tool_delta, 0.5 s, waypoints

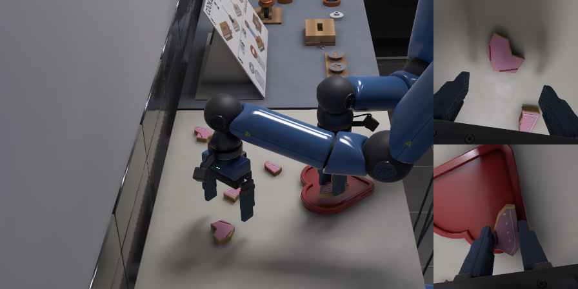R 193 958 1241, 0 100 0, 53 0 -85, 34. L -31 954 1185, 0 100 0, -72 0 69, 94. Base. Camera 1014, -3 56 83, 100 6 0

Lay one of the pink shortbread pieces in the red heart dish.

R508512502500500491498 L496499500500500513500 B500500500
